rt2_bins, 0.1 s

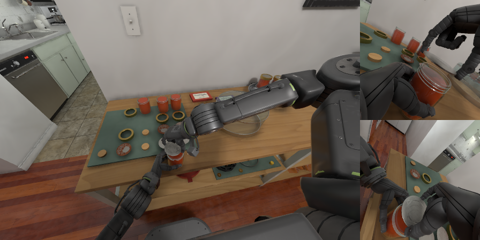R 383 -40 883, 1 1 -100, 58 82 1, 43, tips 13 2 105, 12 78 105, 5 37 56, -8 34 50, -18 34 45. L 376 -43 808, 25 -92 -29, -97 -26 0, 65, tips 13 -3 105, 17 -82 107, 3 -79 105, -11 -78 102, -23 -77 91. Base. Head -11 45. Camera 132 -16 1280, 69 -13 -71, -19 -98 0

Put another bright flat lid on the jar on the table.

0 128 128 127 128 128 128 168 128 128 128 128 128 128 128 128 128 128 128 128 128 128 128 128 128 128 128 128 128 96 128 128 128 128 128 128 128 128 128 128 128 128 128 128 128 128 128 128 128 128
